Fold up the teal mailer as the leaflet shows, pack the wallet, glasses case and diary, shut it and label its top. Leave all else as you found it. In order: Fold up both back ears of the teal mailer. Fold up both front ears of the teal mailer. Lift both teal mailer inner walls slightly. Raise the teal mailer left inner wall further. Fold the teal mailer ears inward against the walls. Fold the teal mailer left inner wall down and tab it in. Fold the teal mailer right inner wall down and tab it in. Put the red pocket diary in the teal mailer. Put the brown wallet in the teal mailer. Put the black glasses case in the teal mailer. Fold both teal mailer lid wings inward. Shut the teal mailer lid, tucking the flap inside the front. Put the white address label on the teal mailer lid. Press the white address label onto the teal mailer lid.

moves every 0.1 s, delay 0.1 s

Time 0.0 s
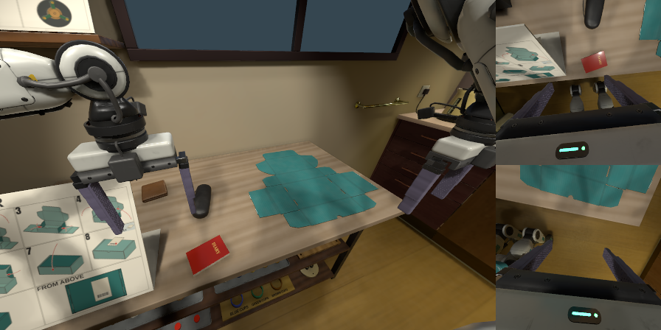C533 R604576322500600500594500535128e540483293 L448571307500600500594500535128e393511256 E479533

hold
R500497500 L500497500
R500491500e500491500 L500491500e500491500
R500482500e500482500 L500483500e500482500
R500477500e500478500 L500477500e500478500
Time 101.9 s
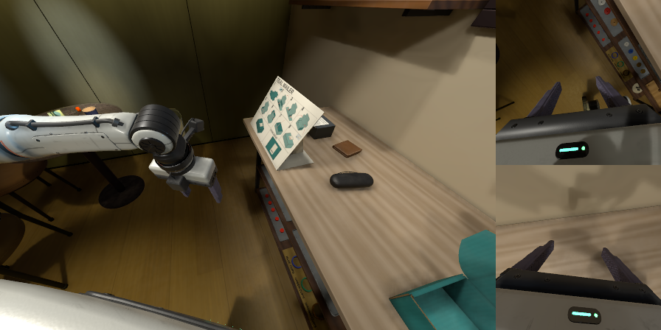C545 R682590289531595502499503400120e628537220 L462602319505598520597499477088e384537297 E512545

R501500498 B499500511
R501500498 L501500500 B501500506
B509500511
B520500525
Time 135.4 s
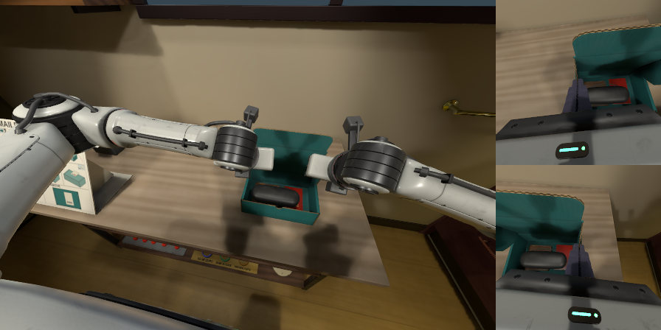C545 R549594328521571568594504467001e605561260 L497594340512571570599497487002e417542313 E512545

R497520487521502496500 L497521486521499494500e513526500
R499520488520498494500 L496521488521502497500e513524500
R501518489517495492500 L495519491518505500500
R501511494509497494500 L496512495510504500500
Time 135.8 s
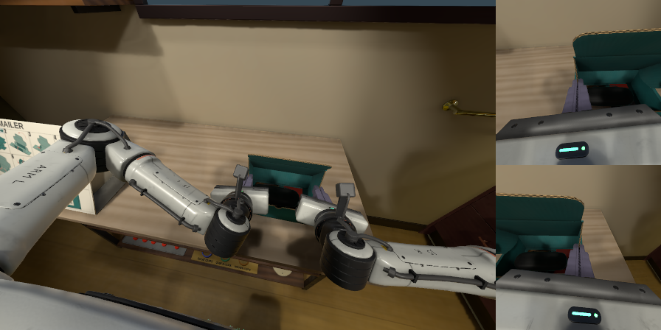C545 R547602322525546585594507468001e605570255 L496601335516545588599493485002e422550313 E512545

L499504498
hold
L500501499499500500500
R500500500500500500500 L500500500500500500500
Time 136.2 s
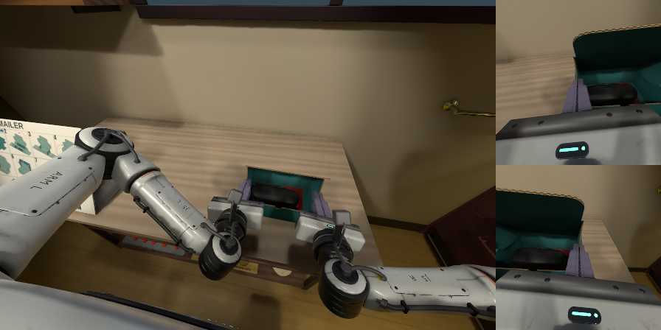C545 R548605321525537589596505471001e605572253 L495604334519537591598495481002e423553312 E512545

hold
hold
hold
L500500500500500500500
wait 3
L500500500500500500515
hold
hold
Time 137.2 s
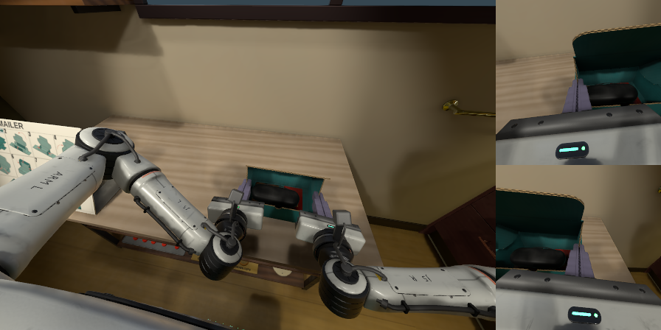C545 R548605321525537589596505471001e605572253 L495604334519537591598496481002e424553312 E512545

hold
hold
L498500494500501500500
L495501486500503502500
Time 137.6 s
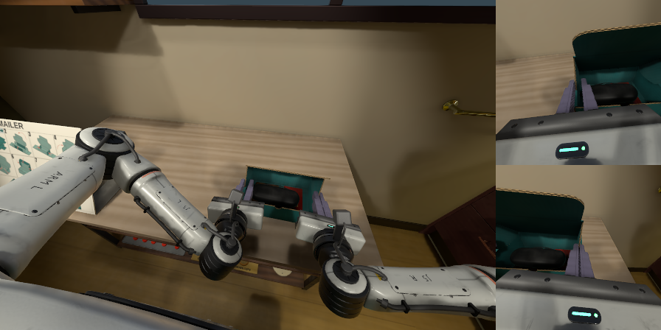C545 R548605321525537589596505471001e605572253 L495604334519537591598496481017e424554312 E512545

R500500500500500500500 L493502483500504503500
L492502486500502503500
L483501499498502502500e482489499
L469499515495504502500e448472493
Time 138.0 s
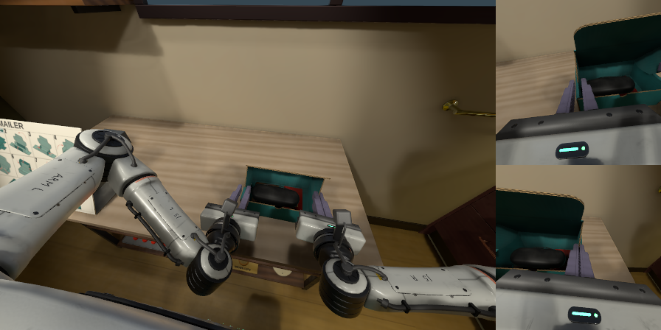C545 R548604321525537589596505471001e605572253 L492605328521538590597499477017e422555312 E512545

L466494528491507504500e429459482
Re500500500 L476489533487509506509e433450475
L489479527488512511500e457445477
L499469515492516518517
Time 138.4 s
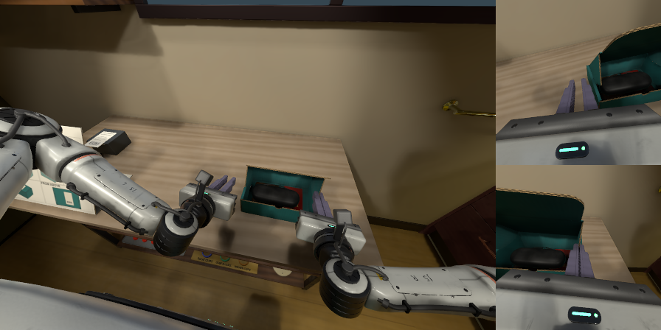C545 R548604321525538589596505471001e606572252 L480603338527551582595502468017e397538305 E512545

L503465508494518522500
L503464507495518523512
L504466506496518524500
L507468505496518524510
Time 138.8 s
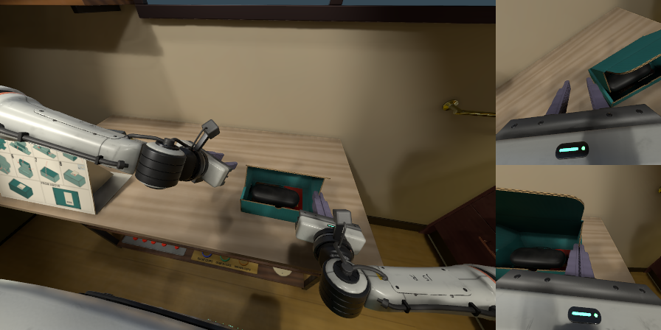C545 R548604321525537589596505471001e605572253 L480585344528568568575528441041e392510297 E512545

L514471503497519523500e526459495
L522476502498520522510
L528480502499521522500
L531482502500521521509
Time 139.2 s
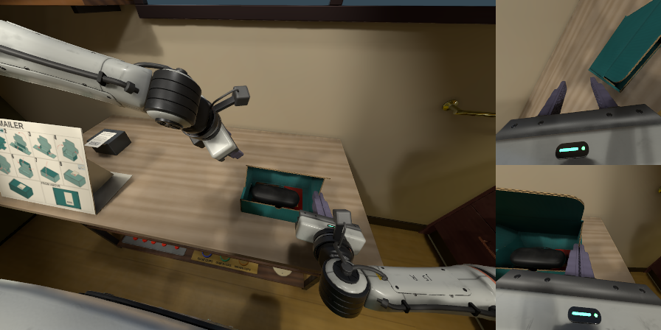C545 R548604321525538589596505471001e605572253 L486574345522578559546545424061e401497296 E512545

L532483500500521520500
L533486498500519519500
L539494491499516515500e545491503
L545503483499512509500e547495503
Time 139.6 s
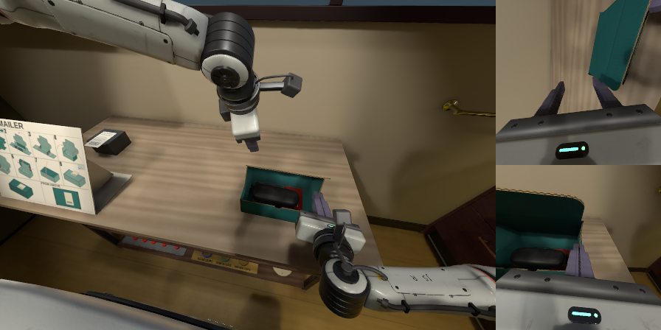C545 R548604321525537589596505471001e605572253 L501567345514583554505553416070e420490298 E512545

L549508478499509506500e548500502
L550510476499508505500e549503501
L541513477499506504500e541505499
L526516478499504502500e528504498
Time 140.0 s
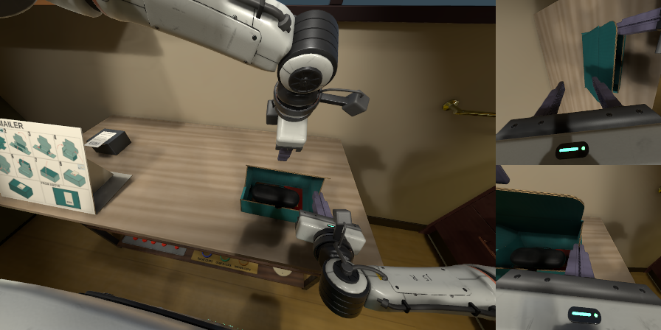C545 R548604321525537589596505471001e605572253 L522569336511586550485551415070e442489298 E512545

L513513484500503501500
L504505494
hold
L500501500499500499500
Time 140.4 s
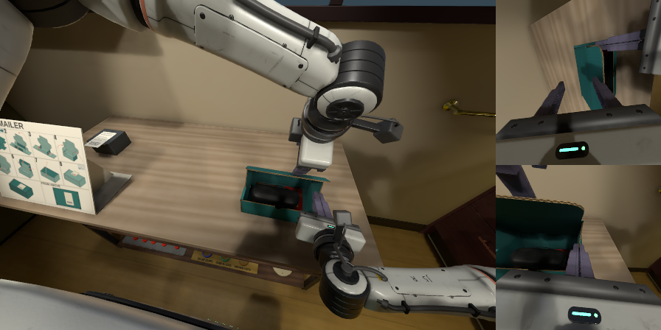C545 R548605321525537590596505471001e605572252 L529574329511586549479551416070e451491297 E512545

hold
L500505496
L499512491
L499519490
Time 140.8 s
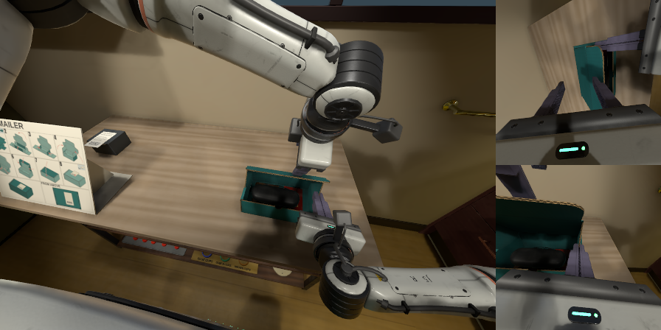C545 R548605321525537590596505471001e605572252 L529575329511587549480550416070e451491297 E512545

L499523493
L500524499
L501524503
L501518505
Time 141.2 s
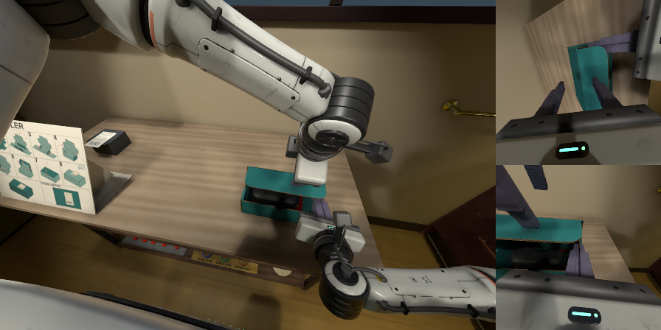C545 R548605321525537590596505471001e605572252 L529583326511587549480550416070e453493299 E512545

hold
hold
R499499501499500500514
hold
hold
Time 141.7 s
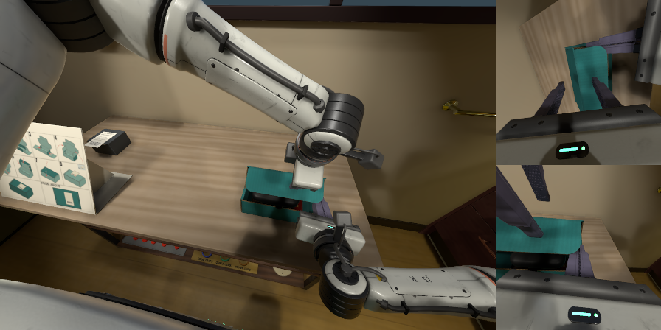C545 R548605321525537590596505471001e605572252 L529586327511587548479550416070e454496300 E512545

hold
hold
R499499495499498499500
R499500486499496497500
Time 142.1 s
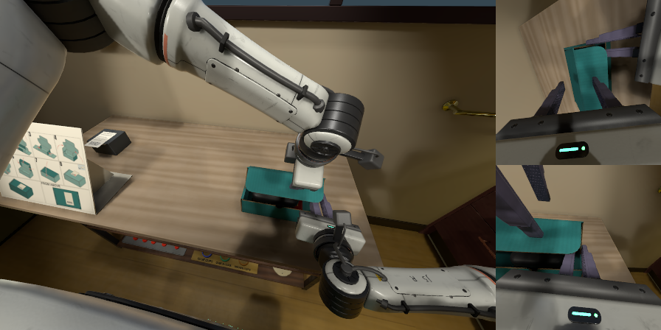C545 R548605321524537590596505472015e605572252 L529586327511587548479549416070e454496300 E512545

R500501481499496497500
R501502483499497498500
R515502492497498499500
R535500501494497500500e536466470
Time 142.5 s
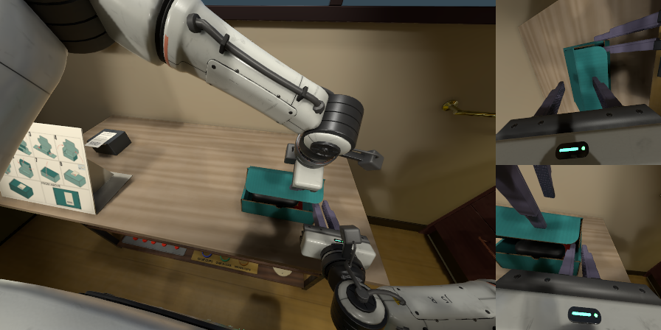C545 R548605314520538590597501478015e608572249 L529587327512587548479549415070e454496300 E512545

R542498513489494502500
R537498525483492505494
R526499530480491506500
R513500529478492507500
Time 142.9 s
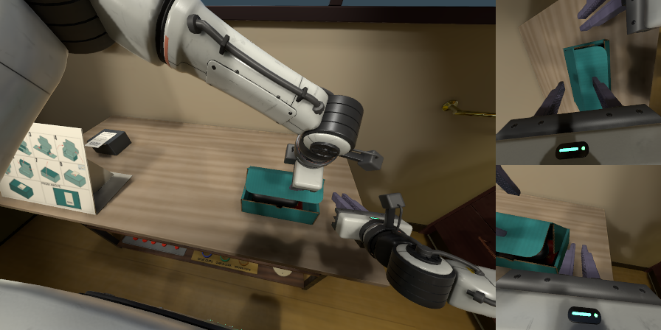C545 R565604321511555583599501486013e623554234 L529587327512587548479549415070e454496300 E512545

R506502528477492507491
R504503529476492507500
R504505530477492508500e489489529
R499509534481491513500e486501530
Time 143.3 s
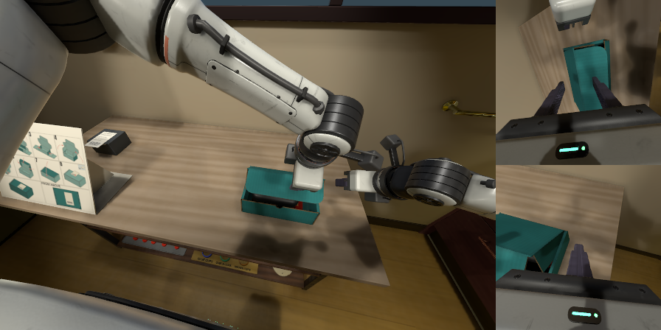C545 R569605335494580559599510497000e623542238 L529587327512587548479549416070e454496300 E512545

R495514538487492517500e484510529
R490517543494495521500e482517528
R484520544498497523500
R474520536501498522500
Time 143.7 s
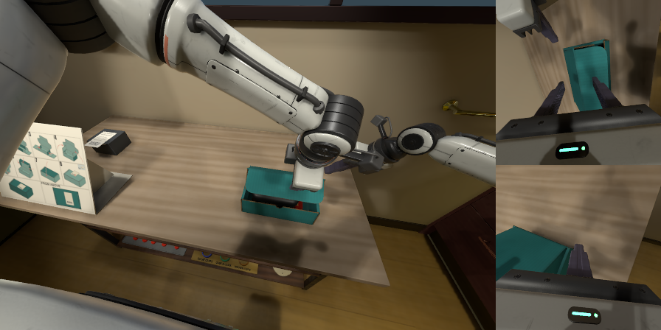C545 R565611355461581544591542504000e614548255 L529587327512587548479549415070e454496300 E512545

R463518526502500519500
R453515517503501515500
R447513510504501512500
R450511503504501511500e488518504
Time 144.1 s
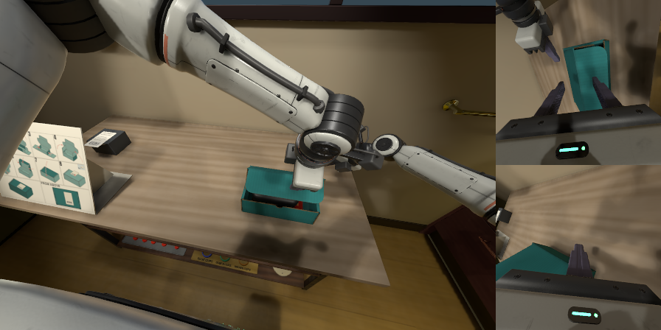C545 R548616364444568547579561506000e606557260 L529587327512587548479549415070e454496300 E512545

R459508498503501509500
R477505497502501505500
R492502498
hold
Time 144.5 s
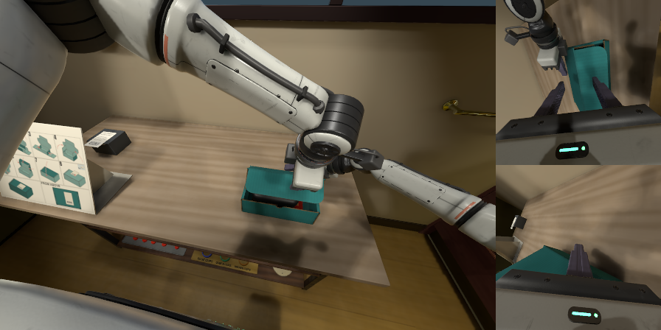C545 R534619364438560550572569508000e602564262 L529587327512587548479549415070e454496300 E512545

hold
hold
hold
R501501500
hold
R501501500
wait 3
R499501499 L501509507501499500496e506502500
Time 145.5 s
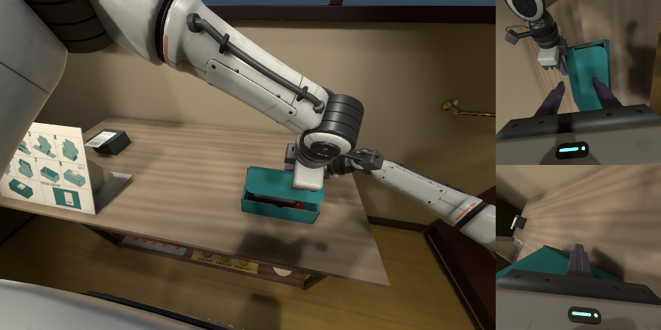C545 R534619364438560550572569508000e603564261 L529587327512587548479549415070e454496300 E512545

R499500498500499500500 L503518511501498500484
R499501498 L502521511501498500500
R498502497499499500500 L501521510501499499480
L500520506
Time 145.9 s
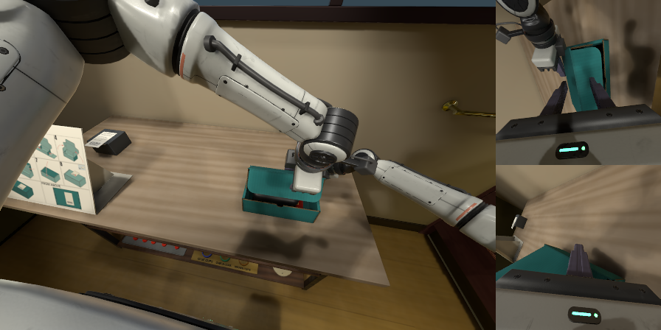C545 R534619364437560550572568509000e603564261 L530593329510587548481549415055e457499301 E512545

R498502497 L499519500501499500493
L498517497
L498517495
L497517495500500500497
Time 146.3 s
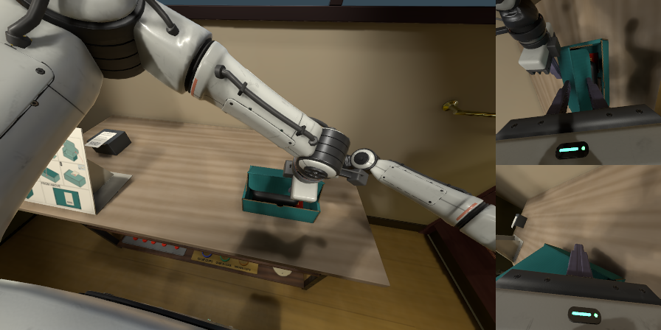C545 R534619363437560549573568509000e603564261 L530600328511587549482550415040e459502302 E512545

R498502498 L497516494e505504500
L497513494
L498508496
hold
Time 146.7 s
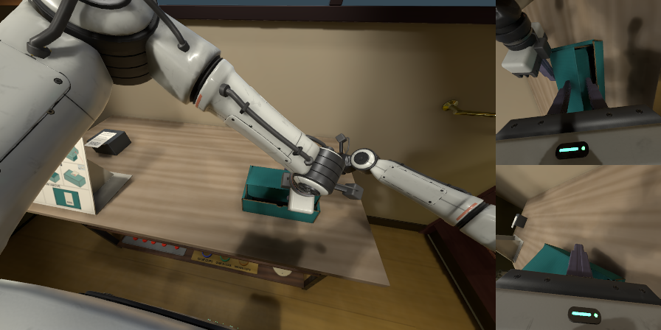C545 R534619363437560549572568509000e603564261 L529606325511586549482550416038e461504302 E512545

hold
R500500500 L500500500500500500500
hold
hold
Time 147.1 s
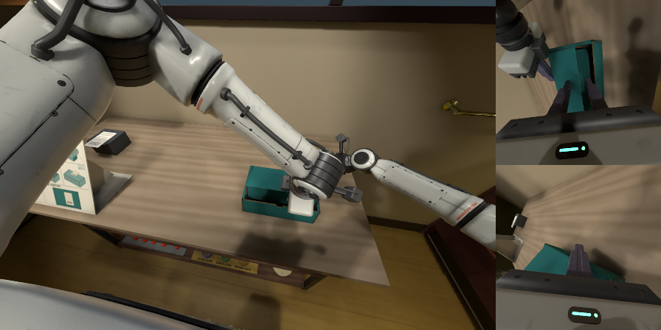C545 R534619363437560549572568509000e603564261 L529606325511586549482551416038e462504302 E512545

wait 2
R499502499 L498506492499500500523
R499503499 L496512484499500500540
L496513482499501501540
R499500500 L497512486500501501537
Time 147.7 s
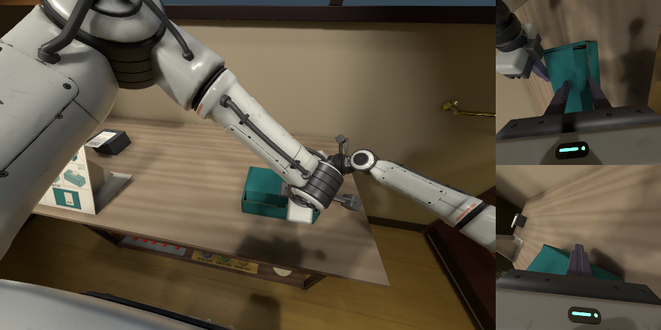C545 R534620363437560549572568509000e603564261 L528609321511587549482550415057e462505302 E512545

L498515491500500500500
L499519494e504516505
L499522495e501524509
L499521497e499526510
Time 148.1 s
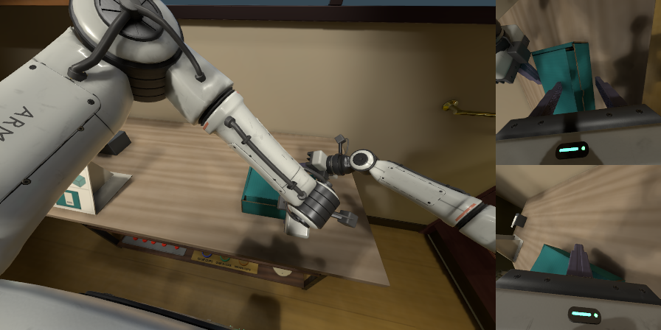C545 R533620363437560549572568509000e603564261 L527616317511586549481551416084e465509303 E512545

L499513498e499517506
L499505499
hold
hold
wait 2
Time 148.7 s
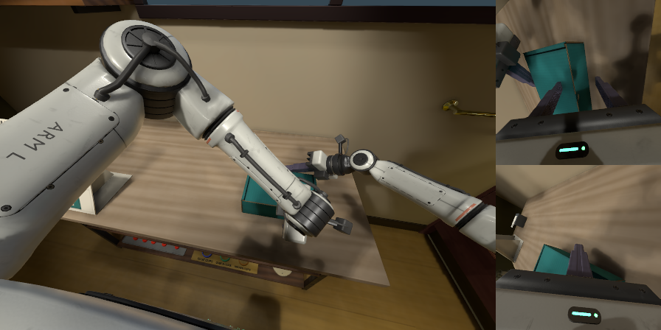C545 R533620363437560549572568509000e603564261 L527621317511586549481551416084e465516305 E512545

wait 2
R504494502499499499500 L500475499
R509486504497499497524 L498453500499498500460
R516472497494499493500 L489458503497490498460
R525463489493498488500 L480476505494482496460e477485502
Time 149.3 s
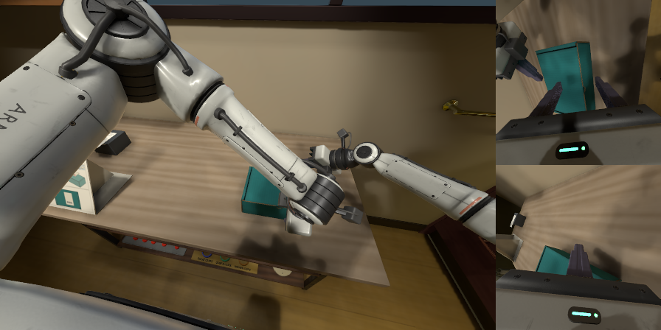C545 R536615363439564546575566507000e603562262 L526608317510587549484550415082e461510305 E512545

R538473488501495481500 L474488506492476495460e477492504
R547491489511492476500 L470494506491472495471e475498506
R550498490515491474500 L469497507491471494500e473501506
R550497492515490473500 L470497506491471494500
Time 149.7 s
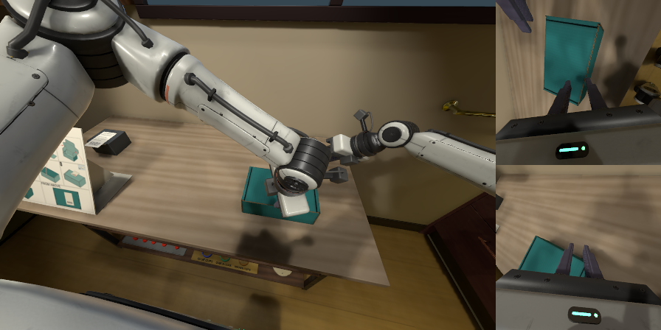C545 R554606358457577547590539517024e610548259 L514603319500592539522538410027e450506307 E512545

R549497492515490473500 L469497506490471495500
R550497492515491474500e518489473 L470497506490471495500
R550496492515491474500e517491471 L471497505491471494500
R549494493516490474500e515497470 L471497505491471494500
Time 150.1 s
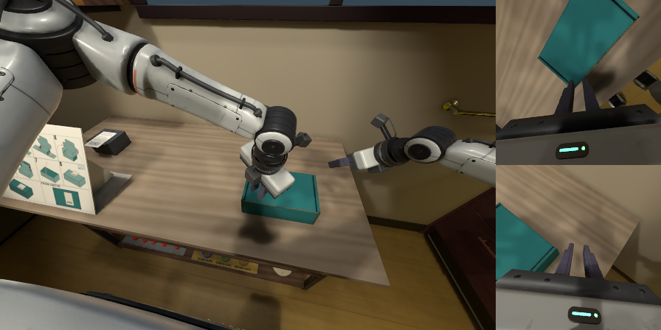C545 R576604354482577561594494535024e619543247 L501602322495597523563521425020e437507309 E512545

R549494493516490474500e514499468 L470497505491471495500
R550495492515491474500 L471497505491471495500
R549493492516491474500 L473497505491471494500
R548492492516491474500 L475497505491474495500e469503494
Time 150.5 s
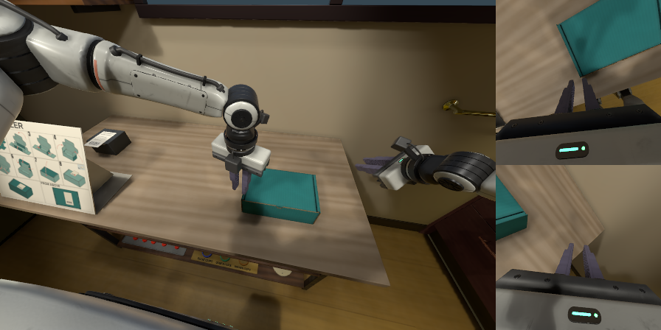C545 R601601350503561579572444541024e626542228 L486600325498600505593504464020e417510308 E512545

R548492493516491473500 L484498504495484497500
R546492493515491474500
R539493493513493478500
R531494494511494482500
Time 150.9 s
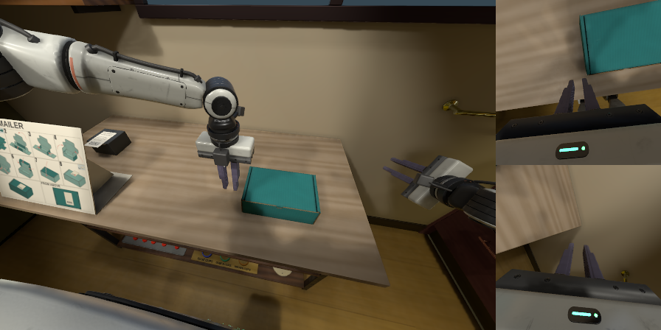C545 R619598346511543590543417534024e628544218 L482600326500600500598500478020e412511307 E512545

R527494495510495484500
R524494496509495486500
R520495496508495488500
R519496496507496488500
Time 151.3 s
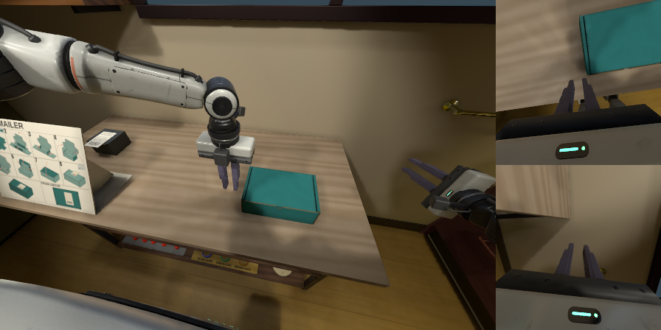C545 R630596344511527596520405524024e628548211 L482600326500600500597500478020e413510307 E512545

R518496496506497489500
R517496497506497489500
R511498498505497492500
R504500499
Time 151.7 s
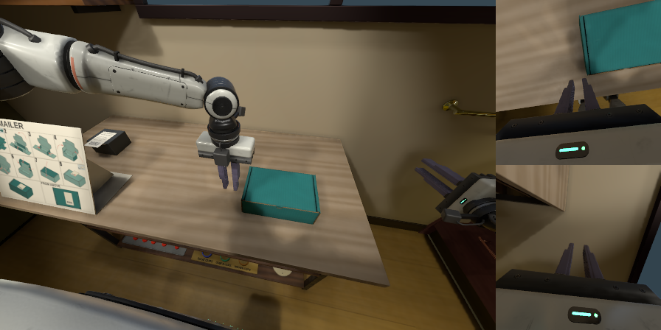C545 R638594342510517598503401517024e627552207 L482600326500600500597500478020e413510307 E512545

hold
hold
hold
B500500503
B500500510
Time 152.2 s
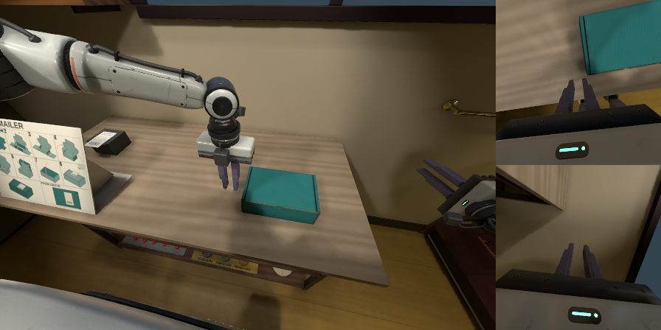C545 R638594342509516598501401516024e627552207 L482600326500600500597500478020e413510307 E512545

B500500519
B500500529
R499500501 L499500500 B500500538
R498500501 B500500545
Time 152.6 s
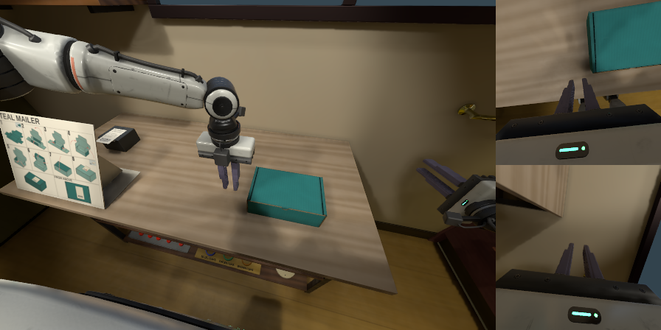C545 R638594342509516598501401515024e627552207 L482600326500600500597500478020e413510307 E512545

L499500500 B500500552
B500500559
R500500501 B500500565
L499500500 B500500570
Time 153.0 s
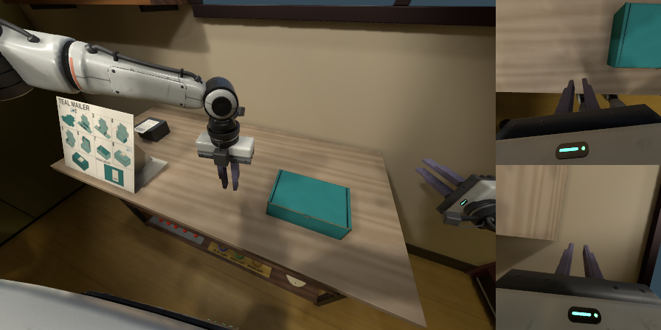C545 R638594342509516598501401515024e627553208 L482600326500600500597500478020e412510307 E512545

B500500573
B501500576
B501500578
R499500500 L500500500499499500500 B500500579
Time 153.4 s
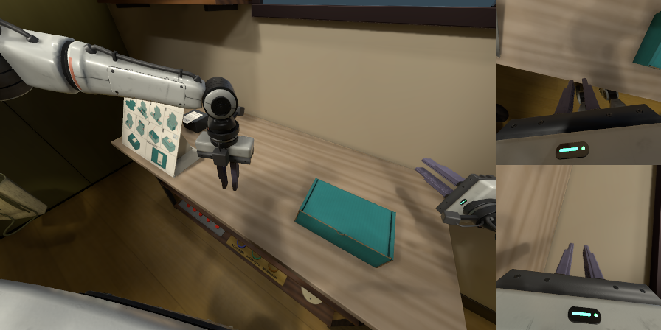C545 R638594342509516598501401515024e627553212 L482599326500600500597500478020e409510305 E512545

B500500578
B500500577
B500500574
B500500570
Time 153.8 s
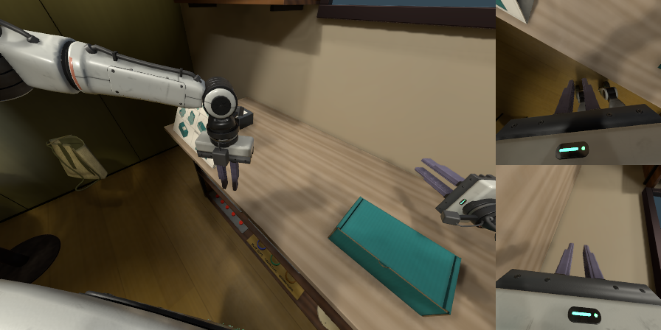C545 R638594342509516598501401516024e627553208 L482599326500600500598500478020e412511307 E512545

B500500566
R501500499 B500500561
B500500554
L501500500 B500500546
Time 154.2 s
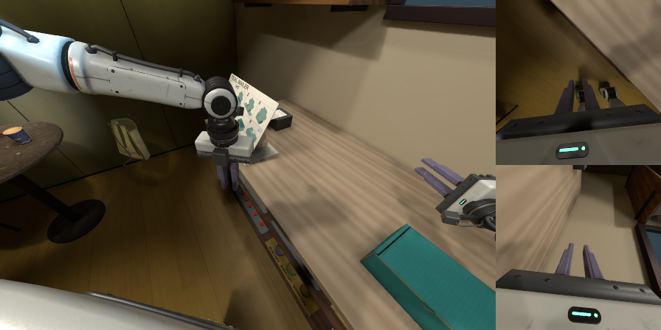C545 R638594342509516598501401516024e627553210 L482600326500600500598500478020e410511305 E512545

B500500538
R501500499 B500500530
B500500522
B500500513
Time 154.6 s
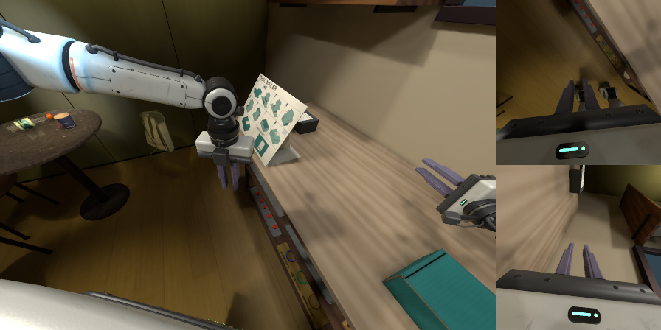C545 R638594342509516598501401516024e627553208 L482600326500600500598500478020e412511307 E512545

R501500499 L501500500500501500500 B502500507
B508500511
R500500500 B518500526
R498501503 B529501542
